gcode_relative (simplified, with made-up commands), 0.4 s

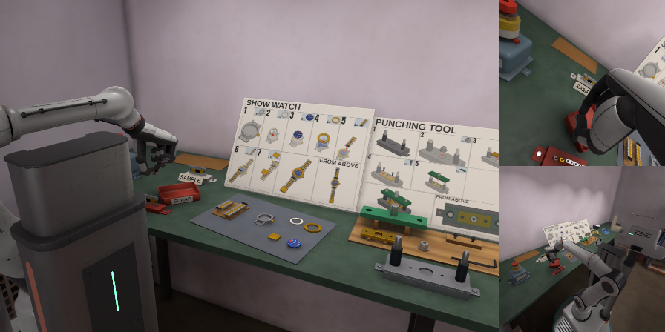R 98 -404 85, 1 -3 -100, 8 -100 3, 0, tips 24 55 155, 26 77 157, 9 64 89, -14 61 80, -31 59 72. Base. Camera -793 345 539, 54 -77 -35, -82 -57 0

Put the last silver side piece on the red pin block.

G91 G1 X-10.9 Y61.3 Z-18.4 A-0.3 B0.1 C-2.0 S0.0
